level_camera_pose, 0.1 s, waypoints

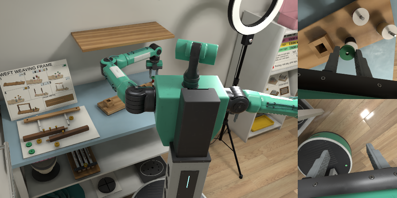R 581 1145 1413, 0 100 0, 100 0 -9, 76. L 86 1021 1711, 1 100 1, 100 -1 9, 31. Base. Camera 1151, 3 58 81, 100 -5 0
R645786603500600500600500491076 L521755678501600501600499509031 B500500500

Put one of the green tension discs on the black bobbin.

R645786603500600500599500489076 L522755678500600501600500508021 B500499500
